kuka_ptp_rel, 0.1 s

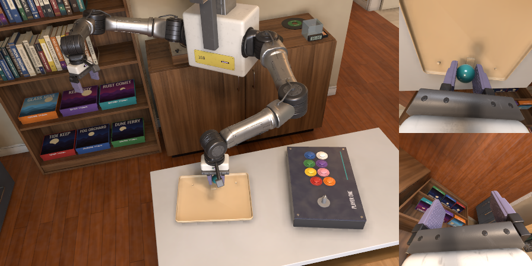R joints 115 56 -102 93 105 -97 122, 534 -360 1090, 1 2 -100, 100 7 2, 94. L joints 87 41 -94 78 -90 84 63, 621 283 892, 0 0 -100, 44 -90 0, 33. Torso joints 339. Base. Camera 1331 727 1860, -62 -43 -66, -50 86 -10

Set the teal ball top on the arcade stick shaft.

R: PTP_REL {A1 0.01, A2 -0.01, A3 0.00, A4 -0.06, A5 -0.01, A6 -0.02, A7 -0.04}
L: PTP_REL {A1 0.14, A2 2.15, A3 0.27, A4 0.02, A5 0.27, A6 0.44, A7 1.90}
L: GRIP(23.5)
